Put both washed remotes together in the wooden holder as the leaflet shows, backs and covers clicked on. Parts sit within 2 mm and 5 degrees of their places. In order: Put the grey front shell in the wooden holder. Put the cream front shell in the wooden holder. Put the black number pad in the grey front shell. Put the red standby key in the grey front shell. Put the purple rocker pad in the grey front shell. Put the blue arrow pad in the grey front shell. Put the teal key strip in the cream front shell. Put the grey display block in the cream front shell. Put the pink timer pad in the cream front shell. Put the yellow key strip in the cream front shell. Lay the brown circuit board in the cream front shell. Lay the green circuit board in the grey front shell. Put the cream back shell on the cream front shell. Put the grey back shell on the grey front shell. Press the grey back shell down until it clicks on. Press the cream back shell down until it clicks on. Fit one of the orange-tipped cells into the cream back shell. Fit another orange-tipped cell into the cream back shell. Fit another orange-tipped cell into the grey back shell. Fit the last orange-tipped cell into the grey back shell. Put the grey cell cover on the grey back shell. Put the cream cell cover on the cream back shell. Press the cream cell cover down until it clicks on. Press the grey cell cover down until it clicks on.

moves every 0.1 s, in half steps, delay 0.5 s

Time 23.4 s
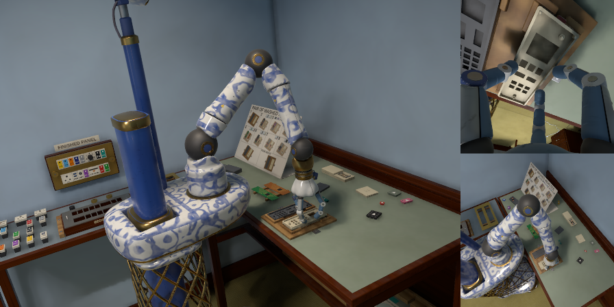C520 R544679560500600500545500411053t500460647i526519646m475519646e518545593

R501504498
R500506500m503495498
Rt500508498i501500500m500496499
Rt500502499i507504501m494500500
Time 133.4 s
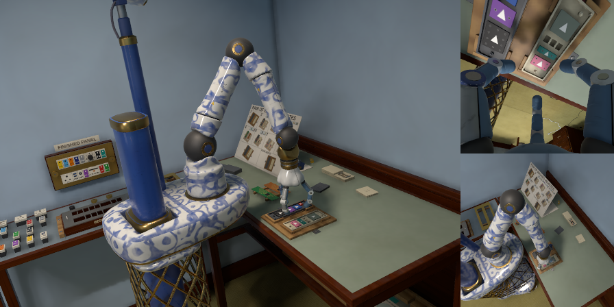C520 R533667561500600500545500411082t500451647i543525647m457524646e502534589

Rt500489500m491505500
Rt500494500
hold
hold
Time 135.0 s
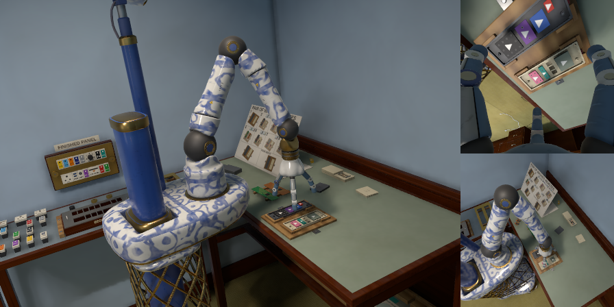C520 R538664576501600497587497451142t500418647i571541646m429541647e496532596

R522498577495426502500
R520500578495426502500
R520500578494426504500
R522498577496426505500
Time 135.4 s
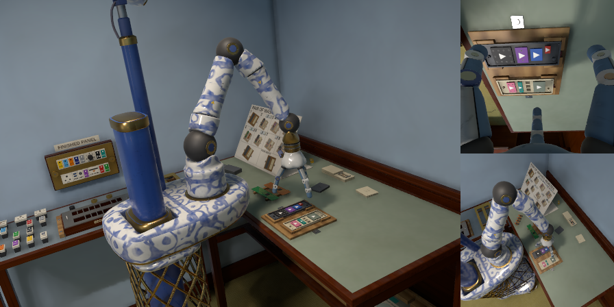C520 R542664593502600494600498504142t500418647i571541646m429541647e494534601

R522498577496424505500
R521498574494426504500e507520525
R519500569494434504500e506520526
R516500559496442505500e509518519
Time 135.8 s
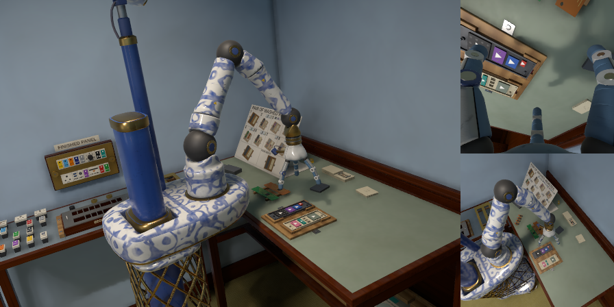C520 R547664609504600491583502556142t500418647i571541646m429541647e494537607

R512498540498458504500
R508498523499474502500
R504500510500488500500
R501500503
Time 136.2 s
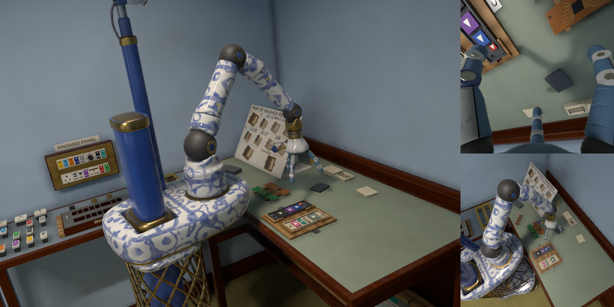C520 R551664625505599489543508590142t500418647i571541646m429541647e496541612

hold
hold
hold
B505499500
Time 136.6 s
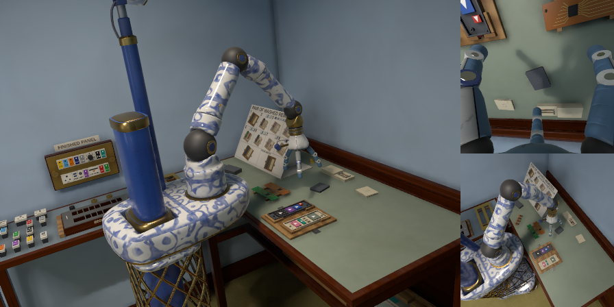C520 R553663631505599489522510597142t500418647i571541646m429541647e497543613

B512498500
B521497500
B528496501
B534495501
B538495501
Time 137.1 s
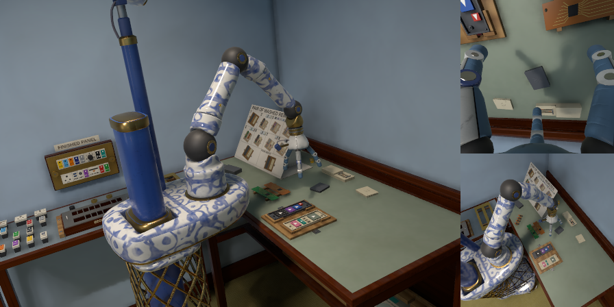C520 R553663631505599489522510597142t500418647i571541646m429541647e498542613

B540495500
B540495500
B538495501
B533495501
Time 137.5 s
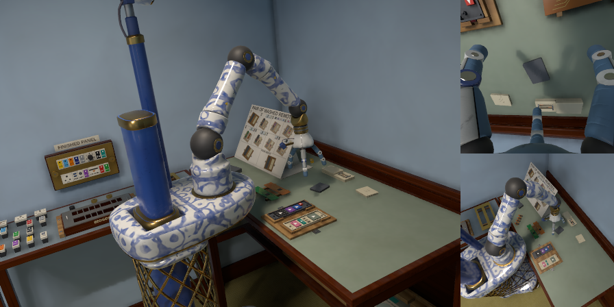C520 R562663635505599489522510597142t500418647i571541646m429541647e508542618

B527496500
B520497500
B512498500
hold
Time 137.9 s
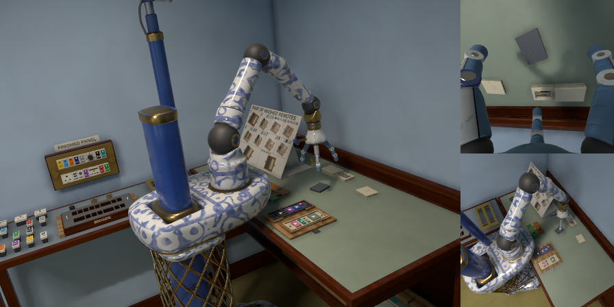C520 R577663643505599489522510597142t500418647i571541646m429541647e523542626

hold
hold
hold
hold
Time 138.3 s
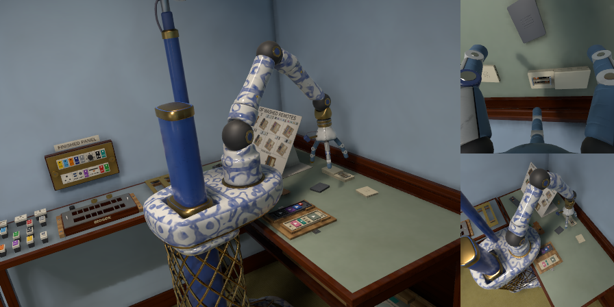C520 R587664647505599489521510597142t500418647i571541646m429541647e531542629

hold
R500498506500492500500
R499496517497480501500
R501492535496464505500
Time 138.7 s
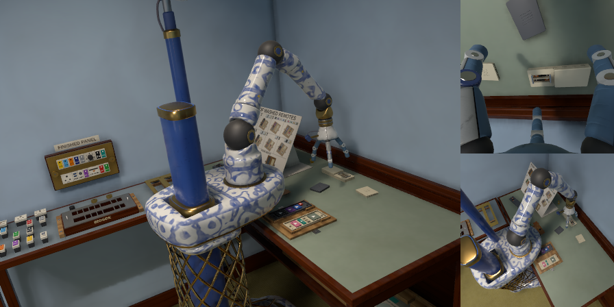C520 R587663647505599489521510597142t500418647i571541646m429541647e531542629

R502490553495450507500
R501488570493436506500
R501486581493428506500
R499486586492426508500
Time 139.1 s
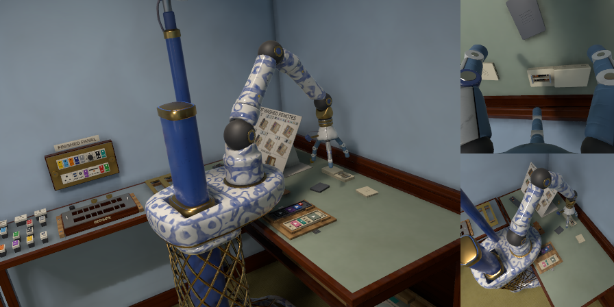C520 R587663648506599489517510598142t500418647i571541646m429541647e531543630

R499488584492426510500
R498492584492426510500
R495498585492426510500
R489508582492426510500
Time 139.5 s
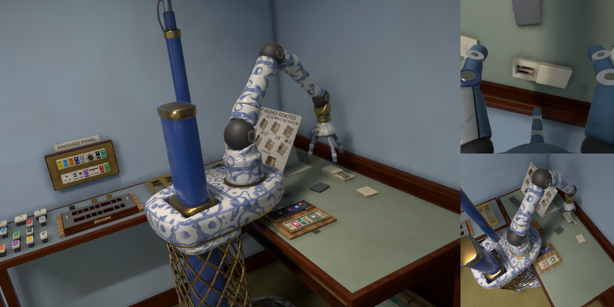C520 R587661660506599487478514596142t500418647i571541646m429541647e532546633

R485518578492426510500
R481524566492432510500
R482526553494442510500e499546532
R488522534495458507500e497532523
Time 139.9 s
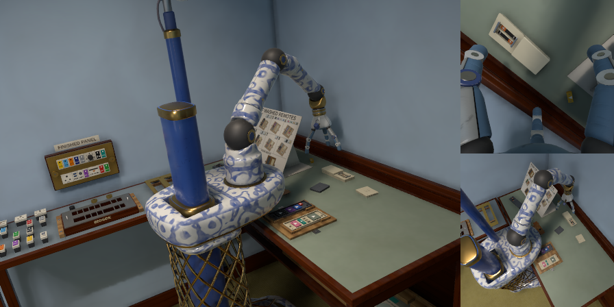C520 R587659678507598484430516570142t500418647i571541646m429541647e535554639

R494516519498474504500
R497506507499488502500
R499502502
hold
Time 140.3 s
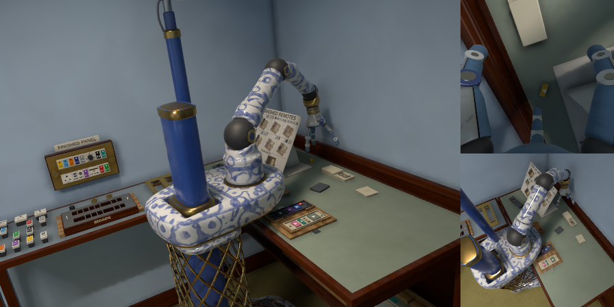C520 R583663693508598481404513525142t500418647i571541646m429541647e537565646

hold
R501512503
R502528505
R502546510503500499500
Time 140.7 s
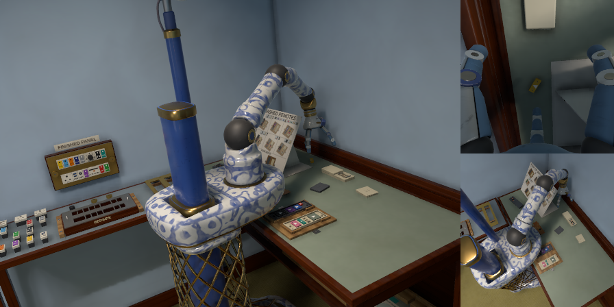C520 R582666697509598481401510508142t500418647i571541646m429541647e537567648

R504556510
R503550508
R501540503
R503526497
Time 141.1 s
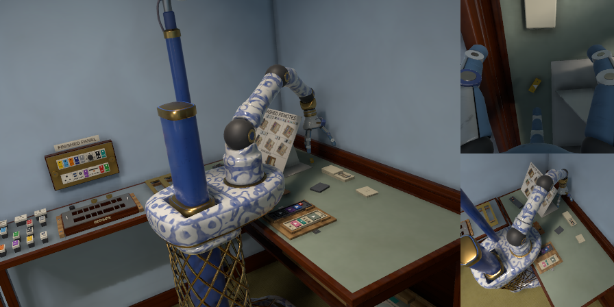C520 R582667698509598481401510508142t500418647i571541646m429541647e537570648

R506518492
R507510483
R509502478
R510498476
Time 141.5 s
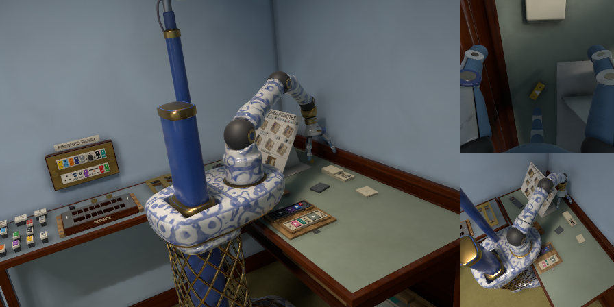C520 R583678699509598482401510508142t500418647i571541646m429541647e538577651

R512500477
R512500477
R510498476
R509498478
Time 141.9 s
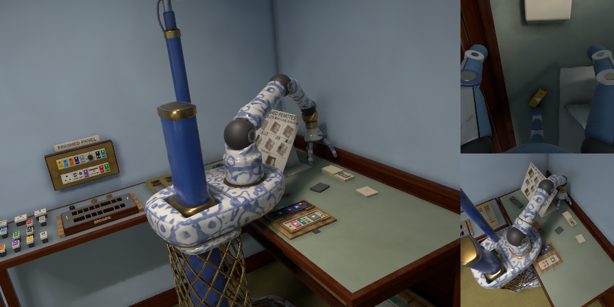C520 R584681697509598482401511508142t500418647i571541646m429541647e540576650

R509500478
R512500477
R510500476
R509500478
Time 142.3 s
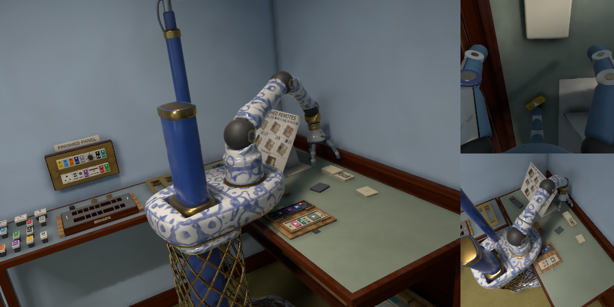C520 R586681692509598482401511508142t500418647i571541646m429541647e541574647

R509500478
R512498477
R510498476
R509496480
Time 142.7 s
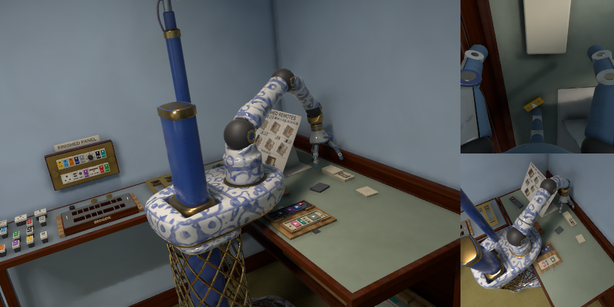C520 R588681687509598482401511508142t500418647i571541646m429541647e543571645

R506492485
R502476494
R500462500
R501460498
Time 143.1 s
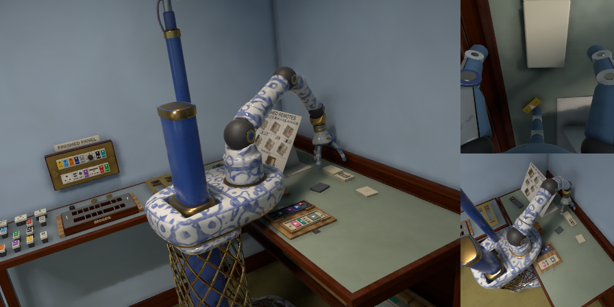C520 R591681682509598482401511508142t500418647i571541646m429541647e544569643

R502468494
R502482496
hold
R500498500
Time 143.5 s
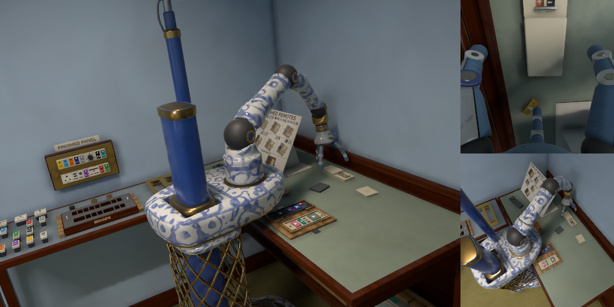C520 R592678680509598482401511508142t500418647i571541646m429541647e544566641

hold
hold
R500490500
R499482502t500503500i496498501m502499500
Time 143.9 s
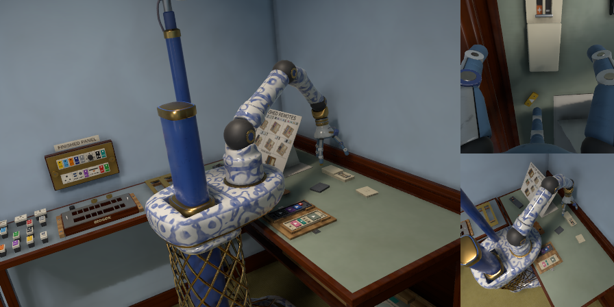C520 R592672680509598482401511508142t500418647i571541646m429541647e543563640

R495486511503502503500t500509500i492495501m507496500
R489498526508504506500t500511500i489494501m510495500
R483510545516506509500t500510500i490494500m509495500
R477518560521506511500t500508499i491495499m509495499
R477524566522508514500t500506499i491495499m509495499
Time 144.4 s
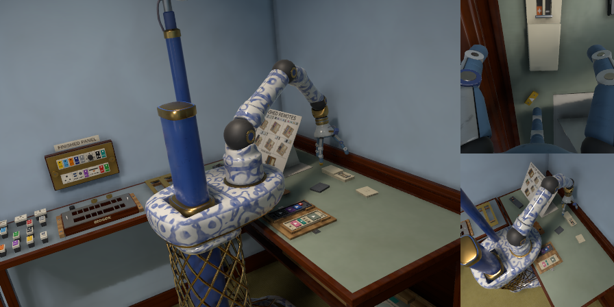C520 R592671680509598482401511508142t500419647i571541646m429540647e543562639

R476526563521508513500t500505500i491495500m509495500
R483522547514504508500t500506500i490494500m510494500
R488516528509502504500t500507500i489494500m510494500
R495510513t500508500i490494500m510494500
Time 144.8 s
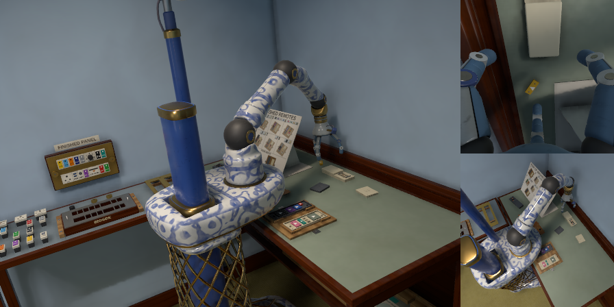C520 R588672689503600492401504512119t500432647i557533647m441534647e545565639

Rt500508500i490494496m510494498
Rt500508500i490494492m510494494
Rt500509500i490494489m510494490
Rt500509500i489494490m511494488
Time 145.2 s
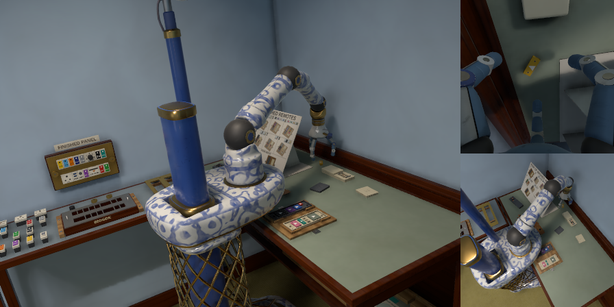C520 R584677699496600502401496516096t500439647i546527647m453527647e547570641

Rt500511494i490494493m510494491
Rt500512490i490494496m510494495
Rt500512488i494497499m509495499
Rt500512491i495497500m505497500
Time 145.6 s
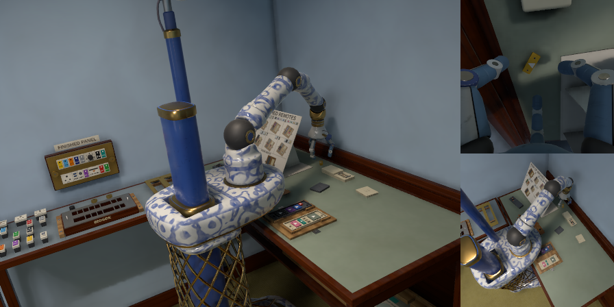C520 R584677700496600503401496516069t500450647i533519639m466520641e547571641

Rt500509495m503498500
Rt500507498
Rt500505500
Rt500505500
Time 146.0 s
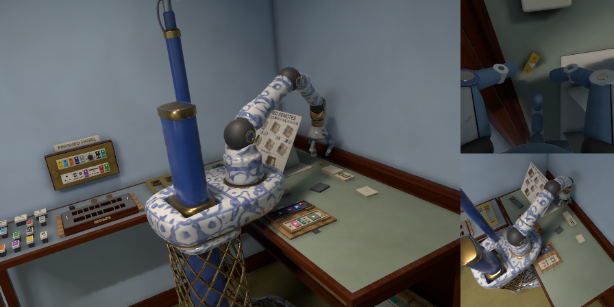C520 R584677700496600503401496516041t500465637i521512632m478513633e547571641

hold
R503508499
R504520500
R506536500
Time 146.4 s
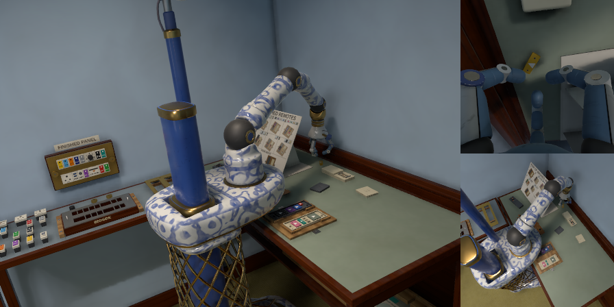C520 R584677700496600503401496516030t500475633i519511633m481511633e547571641

R506546500502500501500
R504542500
R503530499
R500518500
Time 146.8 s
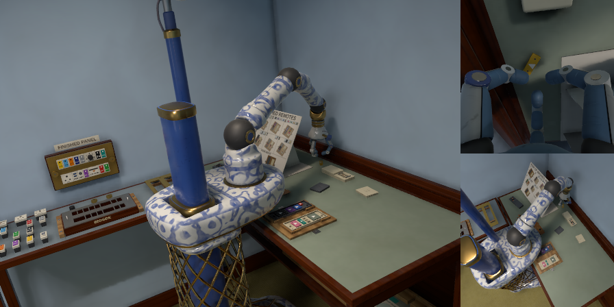C520 R585679700496600503401496516027t500478633i519511633m481511633e548572641

hold
hold
Rt500501500i498499500m502499500
Rt500504500i495497500m504498500
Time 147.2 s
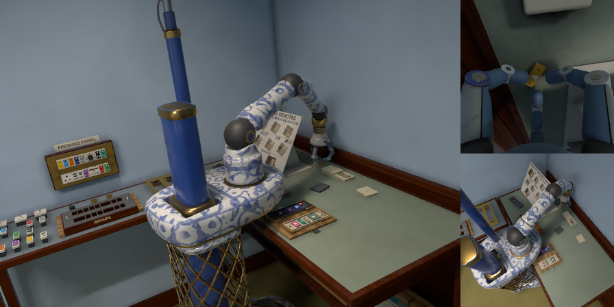C520 R585688700495600503401495516027t500478633i519511633m481511633e550578642

Rt500504500m504498500
Rt500504500i496498500m504498500
Rt500500499i499499499m501499499
Rt500501499i498498498m502498498
hold
